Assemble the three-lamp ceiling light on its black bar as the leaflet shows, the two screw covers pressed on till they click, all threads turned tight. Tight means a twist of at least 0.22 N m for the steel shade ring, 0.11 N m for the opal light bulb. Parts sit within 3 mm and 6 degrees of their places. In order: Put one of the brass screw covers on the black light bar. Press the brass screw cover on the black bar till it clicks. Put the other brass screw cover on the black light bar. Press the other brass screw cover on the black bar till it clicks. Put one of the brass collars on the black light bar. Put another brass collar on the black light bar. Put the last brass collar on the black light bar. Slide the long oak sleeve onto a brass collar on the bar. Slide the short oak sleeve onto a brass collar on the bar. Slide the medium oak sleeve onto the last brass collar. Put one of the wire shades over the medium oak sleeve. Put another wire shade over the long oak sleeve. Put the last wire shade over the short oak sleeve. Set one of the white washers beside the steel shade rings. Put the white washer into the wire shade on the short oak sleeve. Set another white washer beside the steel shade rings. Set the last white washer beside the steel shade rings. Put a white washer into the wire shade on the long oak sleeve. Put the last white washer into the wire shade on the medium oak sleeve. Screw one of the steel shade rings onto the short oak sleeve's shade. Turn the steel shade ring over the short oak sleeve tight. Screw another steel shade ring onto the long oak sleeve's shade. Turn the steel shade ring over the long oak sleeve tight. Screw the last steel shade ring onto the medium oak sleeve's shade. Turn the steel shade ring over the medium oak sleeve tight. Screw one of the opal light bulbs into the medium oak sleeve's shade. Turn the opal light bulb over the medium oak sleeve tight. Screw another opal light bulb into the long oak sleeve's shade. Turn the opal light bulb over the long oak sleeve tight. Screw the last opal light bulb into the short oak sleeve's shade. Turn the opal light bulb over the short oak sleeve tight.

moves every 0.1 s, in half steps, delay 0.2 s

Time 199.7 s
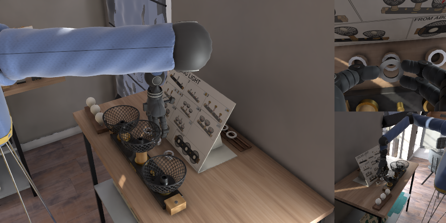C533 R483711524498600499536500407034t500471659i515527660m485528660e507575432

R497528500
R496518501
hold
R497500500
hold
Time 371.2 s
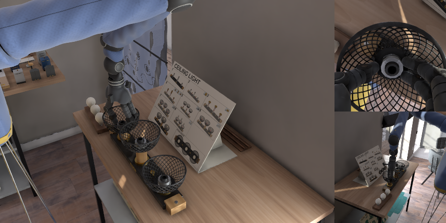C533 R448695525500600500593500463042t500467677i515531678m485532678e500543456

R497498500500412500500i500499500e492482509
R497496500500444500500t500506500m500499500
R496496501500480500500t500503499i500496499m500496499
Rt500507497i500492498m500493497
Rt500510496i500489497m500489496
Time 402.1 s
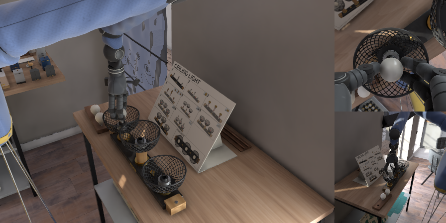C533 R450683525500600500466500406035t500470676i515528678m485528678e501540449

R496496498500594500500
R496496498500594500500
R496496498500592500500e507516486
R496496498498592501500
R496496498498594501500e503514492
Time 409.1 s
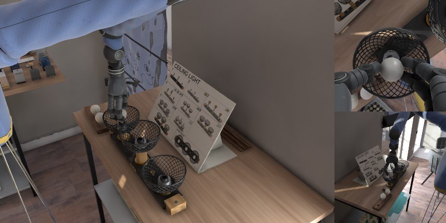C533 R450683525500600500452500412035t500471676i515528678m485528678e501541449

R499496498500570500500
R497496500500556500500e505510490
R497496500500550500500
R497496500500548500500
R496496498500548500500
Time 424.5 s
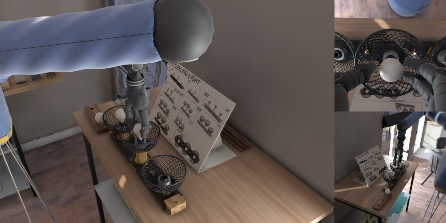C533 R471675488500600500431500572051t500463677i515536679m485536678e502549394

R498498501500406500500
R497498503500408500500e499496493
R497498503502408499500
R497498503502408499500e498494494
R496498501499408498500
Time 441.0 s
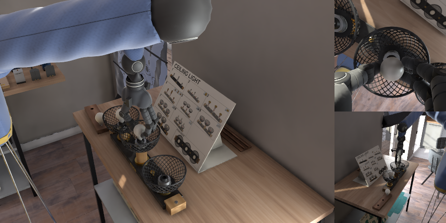C533 R470676489499600501572501431035t500472676i515530678m485529678e501542397

R497496503500594500500
R498496501500594500500e501512492
R498496501500592500500
R498496501500592500500e499506496
R498496501500594500500
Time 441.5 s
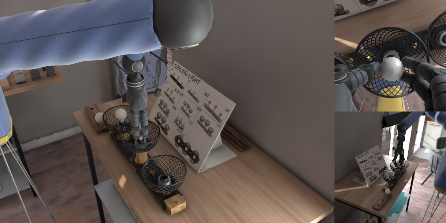C533 R471677489500600501500501400035t500472676i515530678m485529678e501545397

R498496501500594500500
R498496501500592500500e501510492
R497496500500592500500
R497496500500592500500e501510492
R497496500500592500500
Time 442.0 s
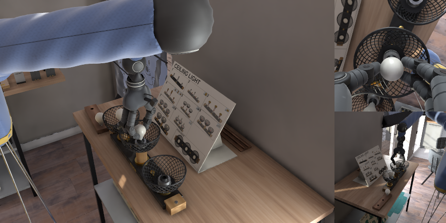C533 R471677489500600500422501437035t500471676i515530678m485529678e502546396

R497496500500592500500e501510492
R497496500500584500500
R496496501500566500500
R496496501500552500500e499502493
R496496501501548502500
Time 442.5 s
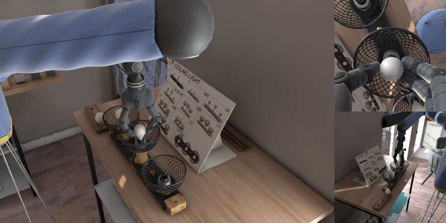C533 R472677488501600500401501512035t500471676i515529677m485528678e502549395

R496496501501548502500
R497496500498550501500
R496496501498550501500
R496496501500550500500e499504490
R497498500500498500500
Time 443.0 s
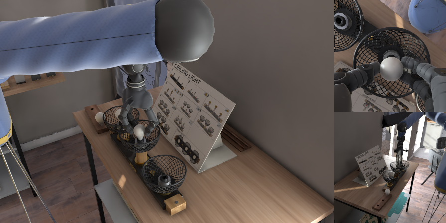C533 R472677488500600499419501559035t500471676i515529677m485528678e502550395

hold
hold
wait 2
Ri500492499m500492498
Rt500505498i500497499m500496499
Rt500499500i500501500m500501500
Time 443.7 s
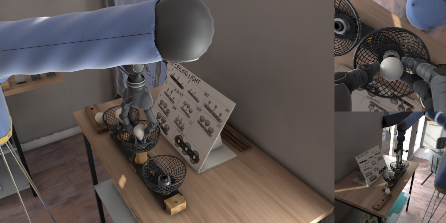C533 R472677488500600499416500555039t500469676i515531678m485530678e502550395

R496496501t500498500i500502500m500502500
Rt500497500i500502500m500503500
Ri500502500
Rm500501500
Ri500500499m500501500
Rt500499500i500500501m500501500
R497480503
R495456504i500501501
R480440520500490500500
R462438541500478500500t500498501i500502500m500502500
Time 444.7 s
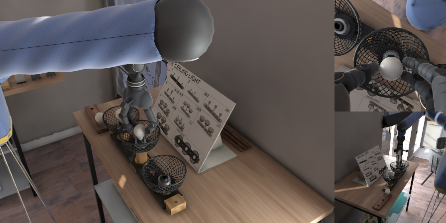C533 R472674489500600500416500555043t500466676i515532678m485532678e501547394

R447456564499462498500t500498500e506466574
R438482578499450498500m500502500e508476601
R432502583498444501500t500499500e506488614
R430510581498440501500
R432510580500440500500
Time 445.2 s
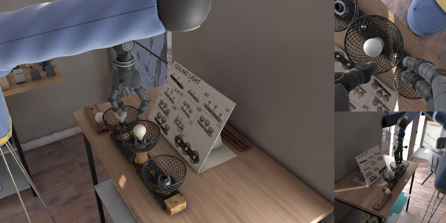C533 R459664504501600500403501525047t500464676i515534678m485534678e503539419

R430510579501442502500
R429512580501442502500e489506607
R429512583503442500500e482504611
R430510584503442500500e478506606
R430512581501440502500e472512606
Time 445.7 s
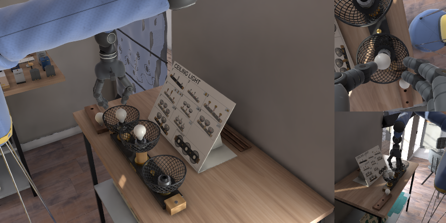C533 R441668526500600499405500468047t500464677i515534678m485534678e500539452

R435526577500442500500e474518599
R438542572501442502500e472532596
R452560555503452500500e479546576
R468574536503464500500e487558556
R482572519503480500500
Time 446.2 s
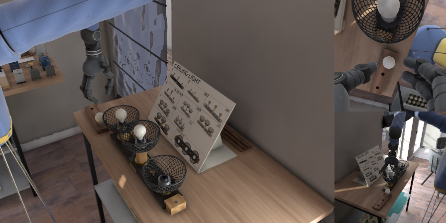C533 R424676548500600499437499423047t500464677i515534678m485534678e491545481

R492558507
R499534498502500499500
R496512498
R496500501
R496498501500500500500
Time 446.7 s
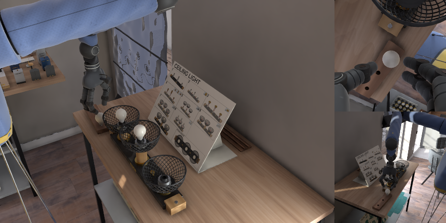C533 R421691551500600500447500415047t500464677i515534678m485534678e491555487

hold
R500510500
R500528500
R497542500
R497548500
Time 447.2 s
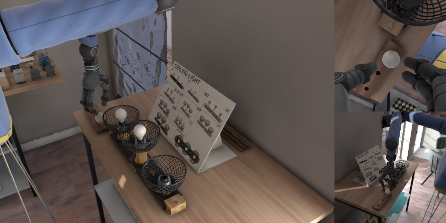C533 R421694551500600500447500415047t500464677i515534678m485534678e491558487

R497540500e500532506
R497528500e501520502
R498514501e503510497
hold
hold
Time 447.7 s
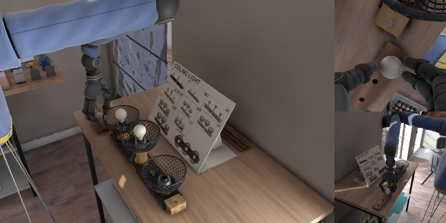C533 R421704551500600500447500415047t500464677i515534678m485534678e491565489

Rt500505500i500494500m500495500
hold
Rt500505500m500495500
Rt500505500i500494500m500495500
Rt500501500i500499500m500495500
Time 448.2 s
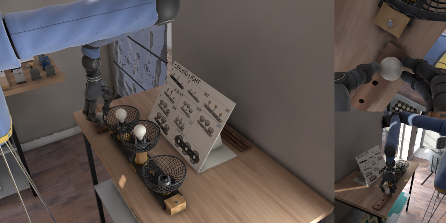C533 R421704551500600500447500415039t500468677i515530678m485530678e491565489

Rt500501500i500498500m500499500
Rt500505498i500497498m500498499
Rt500508497i500494498m500496498
hold
Rt500507498m500495499
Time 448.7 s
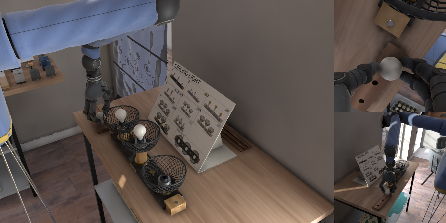C533 R421704551500600500447500415037t500469676i515528678m485529678e491565489

Ri500494499
hold
Rt500507499
R497492500t500508498
R497476500m500494498
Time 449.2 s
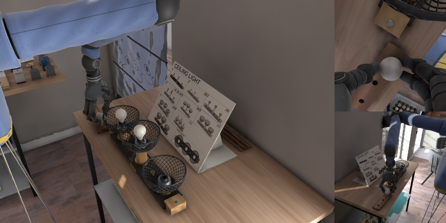C533 R421704551500600500447500415036t500469676i515528678m485528678e491565489

R495458494i500493498
R490440477500496500500
R487428458500486500500
R490420445500474500500e510432454
R493420437497464500500e509426450
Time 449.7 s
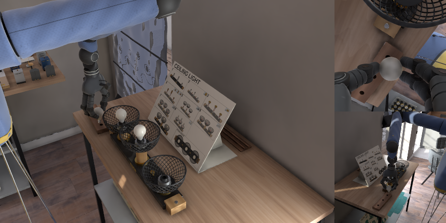C533 R420689544500600501454501411036t500470676i515528678m485528678e492555484

R501420431497460500500e513428433
R511426427498460501500e516436418
R523436425498460501500
R536444422497460500500
R545454421497460500500
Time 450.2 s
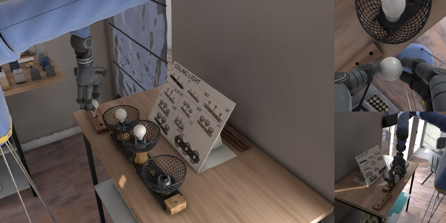C533 R422671527500600501486501401036t500470676i515528678m485528678e496536465

R551462421497462500500e519470370
R560468422497462500500e514478363
R562474422499460498500e510488359
R564478424499460498500e505496359
R565480423497460500500e498500359
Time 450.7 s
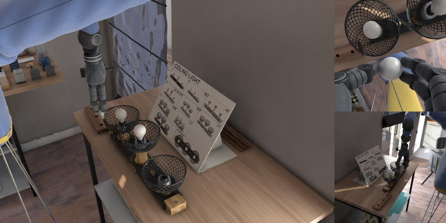C533 R440661502500600501527501404036t500470676i515528678m485528678e499529430

R564482424497462500500e493506358
R562486422499462498500e486512361
R561490421499462498500e479518365
R561494421499460498500e474524369
R562504422499460498500e472532376
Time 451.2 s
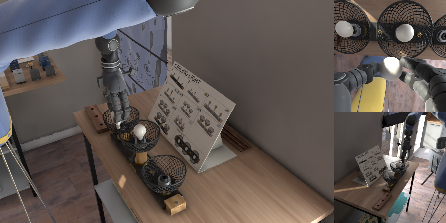C533 R456658482499600501557501418036t500470676i515528678m485528678e496530391

R565516425497462497500e473540389
R566532433497462497500e476548405
R567544442499462498500e479552420
R567554450499468498500e482550436
R566560457499476496500e486546454
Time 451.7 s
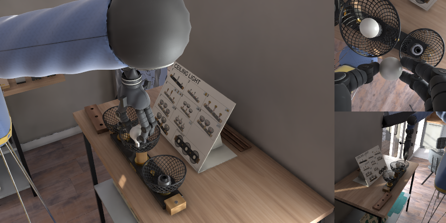C533 R474664462499600501584501445036t500470676i515528678m485528678e489541363

R561562463e490544461
R552556471e493536474
R538546480499500498500e497534481
R524532488e498536483
R509514495500500497500
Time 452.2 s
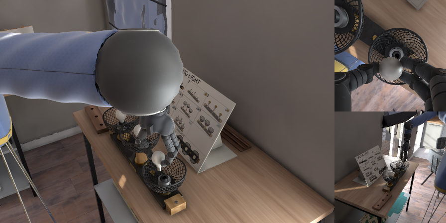C533 R490681453499600500589501455036t500470676i515528678m485528678e487552355

hold
hold
hold
R498498501
hold
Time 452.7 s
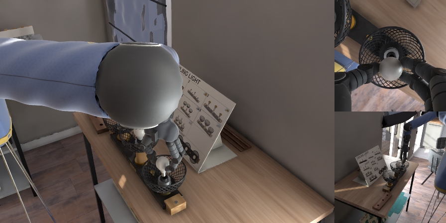C533 R492683452500600500589500455036t500470676i515528678m485528678e487554353

R498500501
R498504501
R498508501
R498508501
R497508503
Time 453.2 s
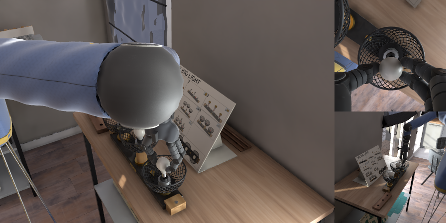C533 R492684452500600500589500455036t500470676i515528678m485528678e487555354

R497508503
R498506501
R498506501
R497506500
R497496500
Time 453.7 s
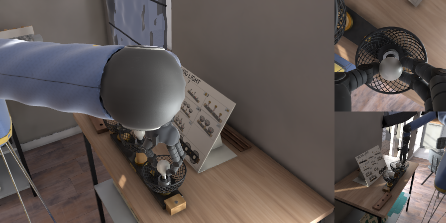C533 R492687452500600500589500455036t500470676i515528678m485528678e488556355

hold
hold
hold
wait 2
R497498500500540500500
R497500500500580500500t500509498m500494499
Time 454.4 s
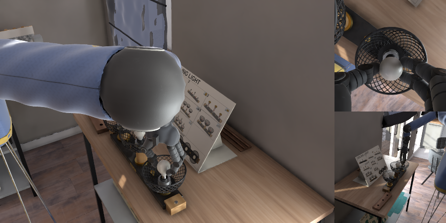C533 R492687452500600500589500455036t500470676i515528678m485528678e488556354

R497500500500592500500e499508498
R497500500500592500500
R497500500500592500500
R496500498499592498500e499508496
R496500498499594498500
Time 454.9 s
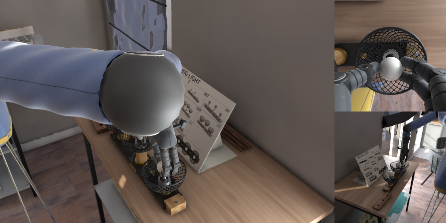C533 R493687452500600501527501404036t500470676i515528678m485528678e487558353

R496500498500594500500e498508494
R496500498500594500500
R496500498500594500500
R496500498498594501500e499508493
R496500498498594501500
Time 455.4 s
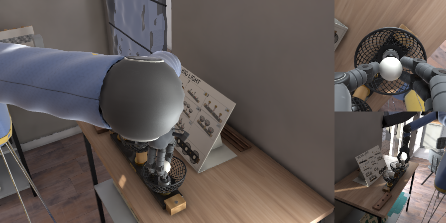C533 R493687452501600501442501419036t500469676i515528678m485528678e487560353

R494500500500594500500e499506498
R493500498500592500500
R493500498501592502500
R494500500500594503500e499510496
R493500498500594503500
